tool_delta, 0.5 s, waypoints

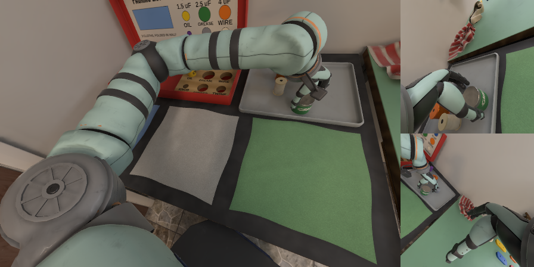R 354 114 51, 0 100 0, 34 0 94, 81, tips 13 -10 103, 18 89 104, 3 90 105. L 213 341 295, 0 100 0, -88 0 -47, 61, tips 13 -2 105, 18 -76 106, 3 -76 105. Base. Head 38 42. Camera 386, -17 82 54, 98 20 0

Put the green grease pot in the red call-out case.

R500500500500500501500 L500500505500500500498t500498500i500500500m500503500 B500500500 E501499
